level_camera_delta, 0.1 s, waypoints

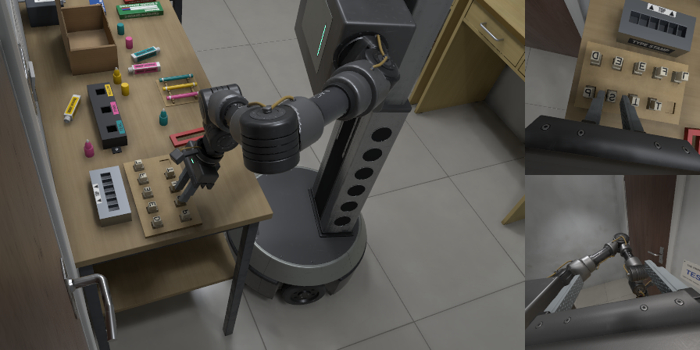R 74 575 1070, 17 7 -98, -98 -6 -18, 110. L -52 1014 782, -38 91 -15, -36 1 93, 29. Base. Camera 1070, 11 76 64, 99 -14 0

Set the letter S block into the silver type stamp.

R500500500 L500503500 B500500500
